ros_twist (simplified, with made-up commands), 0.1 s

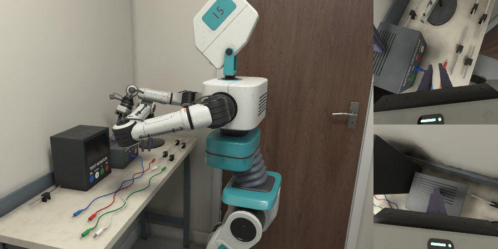R 662 0 118, 19 41 -89, 35 -88 -33, 0. L 490 -27 79, 27 -35 -90, -80 -60 0, 21. Base. Camera -253 1155 561, 39 -89 -25, -91 -41 1

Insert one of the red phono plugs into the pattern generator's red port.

right_twist: {linear: {x: 0.000, y: 0.000, z: 0.000}, angular: {x: 0.00, y: 0.00, z: 0.00}}
right_gripper: {position: 0.000}
left_twist: {linear: {x: -0.030, y: -0.029, z: -0.020}, angular: {x: 0.00, y: 0.00, z: -1.14}}
left_gripper: {position: 0.021}
cmd_vel: {linear: {x: 0.000, y: 0.000}, angular: {z: 0.00}}
